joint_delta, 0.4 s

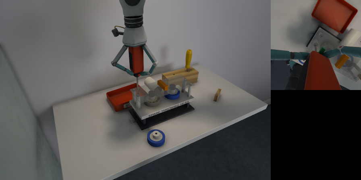R joints -37 128 18 101 -63 63 -24, 475 -349 214, -1 -1 -100, -68 -74 2, 25, tips 0 -19 165, 16 11 166, -15 10 166. Torso joints 439. Base. Camera 260 207 586, 31 -75 -58, -94 -35 -4

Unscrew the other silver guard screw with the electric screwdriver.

R484501500496498488498485t500523485i472483480m527483481 B500500500
